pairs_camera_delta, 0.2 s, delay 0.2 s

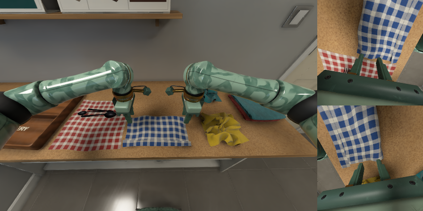R 121 52 475, -1 69 72, 1 -72 69, 36. L -126 51 476, -1 69 72, -1 72 -69, 36. Base. Head 0 46. Camera 1265, 0 -70 -72

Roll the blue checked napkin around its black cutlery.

R: position x=+1 y=+23 z=+24 rotation rx=-0.5 ry=+0.0 rz=+0.0 | L: position x=+2 y=+23 z=+23 rotation rx=+0.0 ry=+0.0 rz=-0.7 | base forward=+0 left=+0 turn_left=+0.0
